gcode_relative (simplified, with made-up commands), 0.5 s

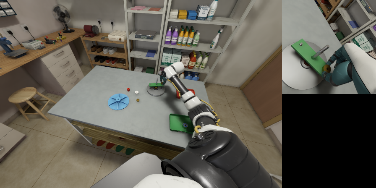R 512 -555 920, -1 -1 -100, 96 -27 -1, 7, tips 16 31 124, 15 62 125, 7 43 71, -10 40 63, -21 40 56. Base. Head -33 45. Camera 73 -50 1460, 57 -38 -73, -54 -84 1

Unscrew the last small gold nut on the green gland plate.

G91 G1 X0.5 Y-0.1 Z0.3 A0.3 B0.2 C40.5 S0.0
M100 (middle) 0.1 0.2 -4.0
M100 (ring) 0.2 0.8 -4.0
M100 (little) -0.5 -0.1 -1.9
